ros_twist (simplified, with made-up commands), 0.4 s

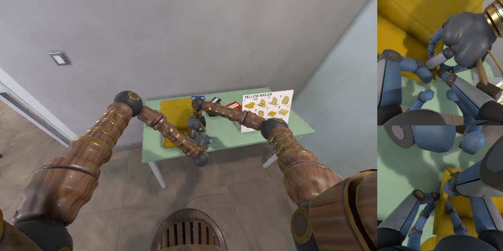R 719 -101 42, 0 0 -100, 43 90 0, 6, tips 0 -12 177, 33 2 172, 3 14 174, -31 -4 172. L 650 -106 97, 88 -8 -47, 47 -5 88, 14, tips 0 0 179, 34 0 132, 0 -34 132, -34 0 132. Base. Camera 115 -6 817, 66 -4 -75, -6 -100 0

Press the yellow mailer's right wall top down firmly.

right_twist: {linear: {x: 0.000, y: 0.000, z: 0.000}, angular: {x: 0.00, y: 0.00, z: 0.00}}
right_gripper: {position: 0.000}
right_thumb: {thumb_x: 0.000, thumb_y: 0.000, thumb_z: 0.000}
right_index: {index_x: 0.000, index_y: 0.000, index_z: 0.000}
right_middle: {middle_x: 0.000, middle_y: 0.000, middle_z: 0.000}
right_ring: {ring_x: 0.000, ring_y: 0.000, ring_z: 0.000}
left_twist: {linear: {x: -0.004, y: 0.004, z: -0.023}, angular: {x: 0.00, y: 0.00, z: 0.00}}
left_gripper: {position: 0.014}
left_thumb: {thumb_x: 0.000, thumb_y: 0.000, thumb_z: 0.000}
left_index: {index_x: 0.000, index_y: 0.000, index_z: 0.000}
left_middle: {middle_x: 0.000, middle_y: 0.000, middle_z: 0.000}
left_ring: {ring_x: 0.000, ring_y: 0.000, ring_z: 0.000}
cmd_vel: {linear: {x: 0.000, y: 0.000}, angular: {z: 0.000}}
